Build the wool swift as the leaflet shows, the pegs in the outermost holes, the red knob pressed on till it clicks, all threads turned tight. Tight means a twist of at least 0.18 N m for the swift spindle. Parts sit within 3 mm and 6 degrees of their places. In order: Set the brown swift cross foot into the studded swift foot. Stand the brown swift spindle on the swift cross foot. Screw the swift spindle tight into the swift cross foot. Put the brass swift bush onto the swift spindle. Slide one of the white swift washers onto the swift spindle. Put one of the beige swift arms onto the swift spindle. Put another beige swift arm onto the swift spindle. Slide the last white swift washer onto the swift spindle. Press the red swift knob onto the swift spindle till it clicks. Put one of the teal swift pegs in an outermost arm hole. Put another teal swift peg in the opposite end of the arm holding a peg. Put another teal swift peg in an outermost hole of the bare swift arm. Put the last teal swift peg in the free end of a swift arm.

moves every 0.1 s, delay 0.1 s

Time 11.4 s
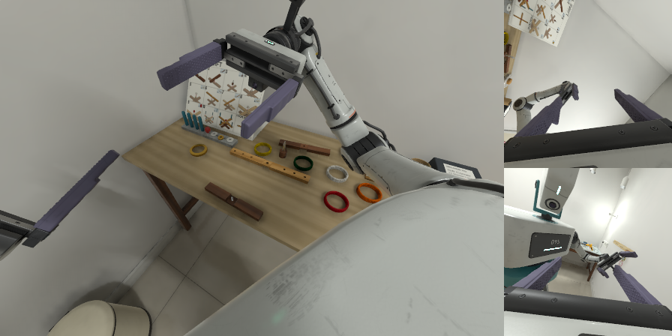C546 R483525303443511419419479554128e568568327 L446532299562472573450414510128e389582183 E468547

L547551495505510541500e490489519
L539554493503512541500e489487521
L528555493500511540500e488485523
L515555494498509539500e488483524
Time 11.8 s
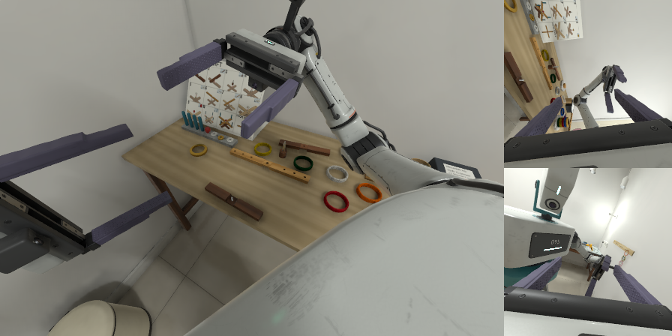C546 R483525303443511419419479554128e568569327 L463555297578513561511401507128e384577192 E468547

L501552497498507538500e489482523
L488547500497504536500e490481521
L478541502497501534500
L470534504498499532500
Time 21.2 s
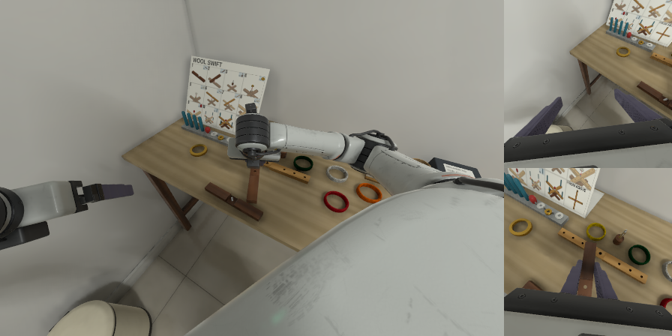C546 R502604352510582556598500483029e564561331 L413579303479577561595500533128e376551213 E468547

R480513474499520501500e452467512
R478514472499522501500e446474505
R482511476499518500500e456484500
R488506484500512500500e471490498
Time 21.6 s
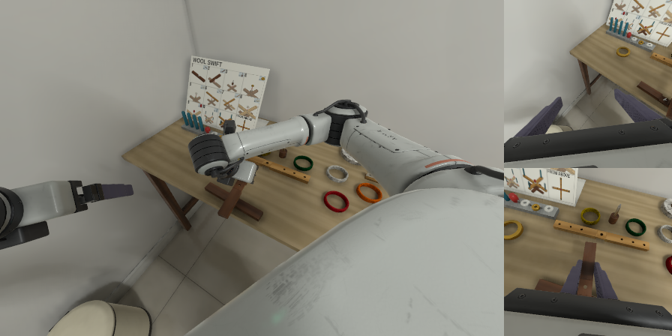C546 R493609341526583550589500454029e543550334 L413579303479577561595500533128e376551213 E468547

R493504491500507501500e485492499
R496502495499503501500e494494500
Re497494500
hold
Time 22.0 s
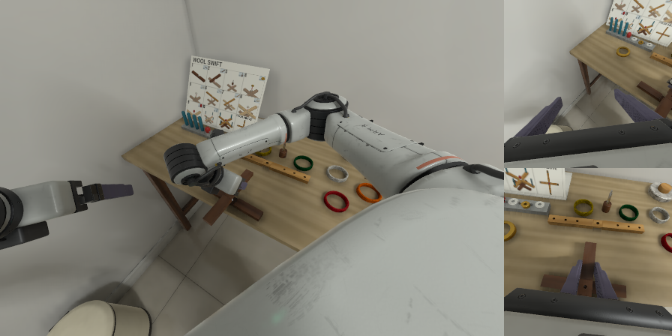C546 R490610337530583547584500446029e539547334 L413579303479577561595500533128e376551213 E468547

Re499497500
hold
R500500500
hold
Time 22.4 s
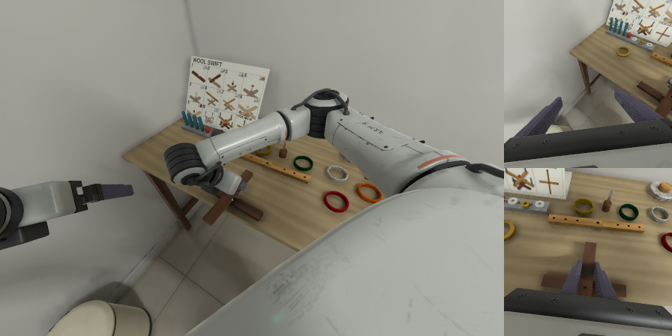C546 R490611337530583547584500446029e539547334 L413579303479577561595500533128e376551213 E468547

hold
R501502501500501500500e501496501
R502503502e500492501
R501504501e500493501
R500505500e501495501
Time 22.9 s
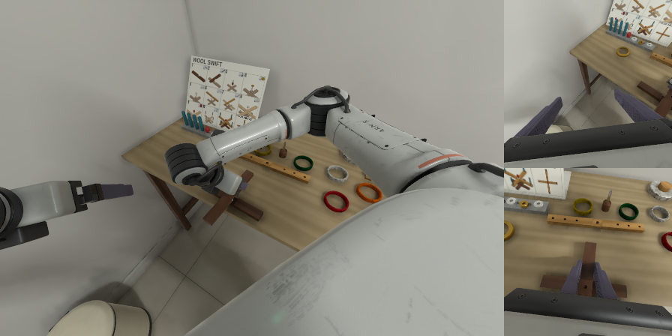C546 R490612337531583547584500445029e538544334 L413579303479577561595500533128e376551213 E468547

R500507500e498495500
R500509500e498496500
R500510500e498497500
R500510500e499499500
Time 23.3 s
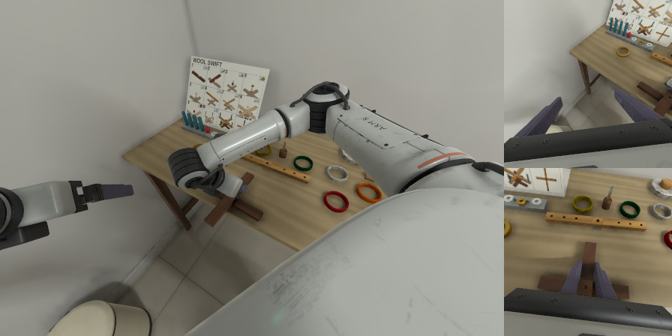C546 R490615338531583547584500445029e537543334 L413579303479577561595500533128e376551213 E468547

R500510500e500502500
R500510500e498505499
R500507500e500502500
R500505500e501503500
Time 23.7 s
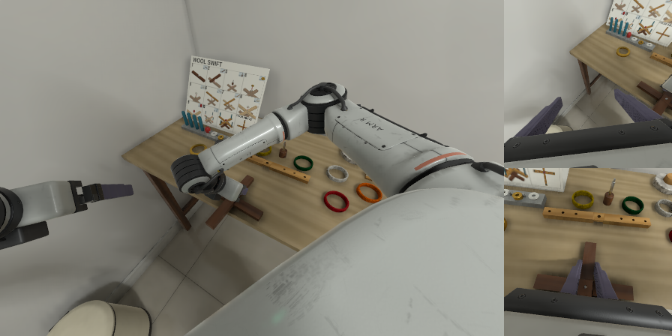C546 R490619338531583547584500445029e537544334 L413579303479577561595500533128e376551213 E468547

Re501502500
hold
hold
hold
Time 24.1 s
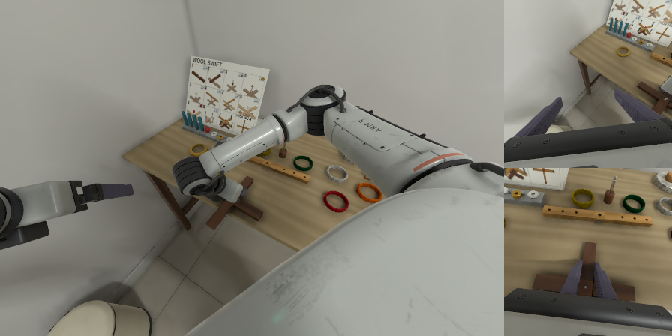C546 R490620338530583547584500445029e537544334 L413579303479577561595500533128e376551213 E468547

R500502500500500500513
hold
hold
hold
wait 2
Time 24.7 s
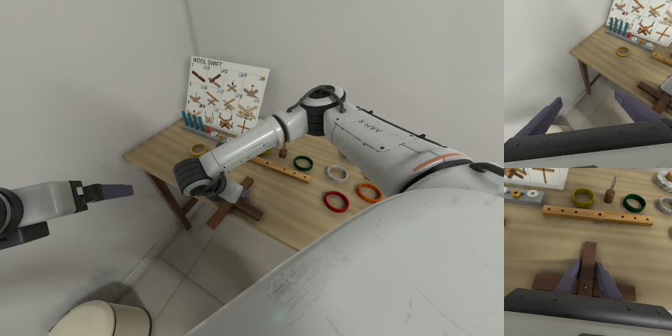C546 R490621338530583547584500445042e537545334 L413579303479577561595500533128e376551213 E468547

R500499499
R498495497e497494500
R496490494e495489500
R494484491e491483499
R494479491500499500500e491475499
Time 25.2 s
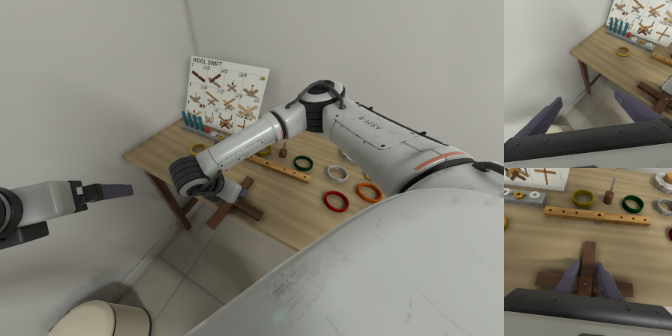C546 R489616335530583547584500445042e534540333 L413579303479577561595500533128e376551213 E468547

R500477499498492501500e508468502
R508477509495484502503 L502501500500501500460
R515480519492479503500 L510506503500505500460
R518483525491476503500 L519511506500509500460
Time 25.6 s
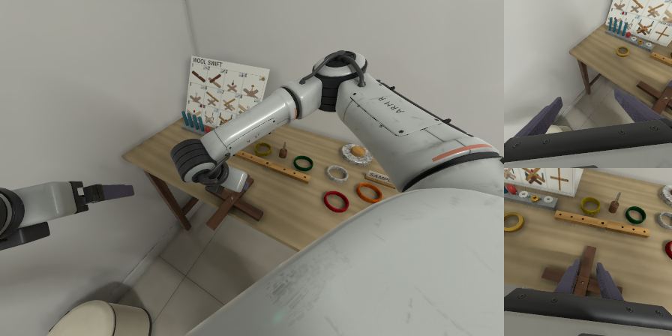C546 R492607338518587546593500464042e547529335 L415580304481577562596500529128e376551213 E468547

R520486527491474502500 L530518508501515501500
R521488527491473501500 L539523509501519500500
R523489527491473500500 L543526507501521500460
R524491528491473499500 L544526505501521500460
